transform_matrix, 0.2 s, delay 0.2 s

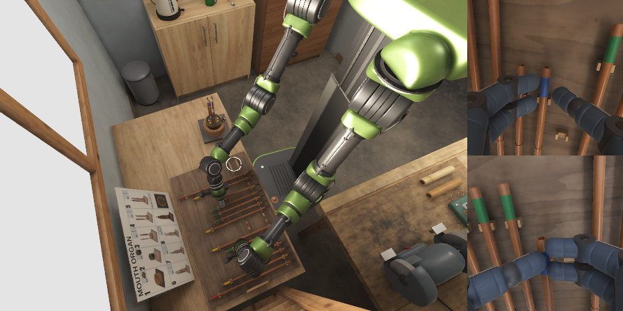R 540 179 809, 1 3 -100, 8 -100 -3, 0, tips 0 -8 128, 12 9 130, -12 9 130. L 503 459 813, -1 18 -98, 11 -98 -18, 13, tips 0 16 146, 12 -14 146, -12 -15 146. Base. Camera 559 502 1911, -12 -43 -90, -96 28 0
right matrix: 0.996 0.084 0.009 0.540 0.084 -0.996 0.029 0.179 0.011 -0.028 -1.000 0.809; gripper: 0.000; thumb: 0.000 -0.008 0.128; index: 0.012 0.009 0.130; middle: -0.012 0.009 0.130
left matrix: 0.994 0.113 -0.014 0.503 0.113 -0.978 0.176 0.459 0.007 -0.177 -0.984 0.813; gripper: 0.013; thumb: 0.000 0.016 0.146; index: 0.012 -0.014 0.146; middle: -0.012 -0.015 0.146
base: 0.000 0.000 0.000

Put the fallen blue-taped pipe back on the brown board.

right matrix: 0.994 0.106 0.008 0.538 0.105 -0.994 0.029 0.181 0.011 -0.028 -1.000 0.794; thumb: 0.000 0.003 0.122; index: 0.012 -0.007 0.117; middle: -0.012 -0.007 0.118
left matrix: 0.994 0.113 -0.014 0.503 0.113 -0.978 0.176 0.459 0.006 -0.176 -0.984 0.813; thumb: 0.000 0.016 0.145; index: 0.012 -0.014 0.147; middle: -0.012 -0.015 0.147
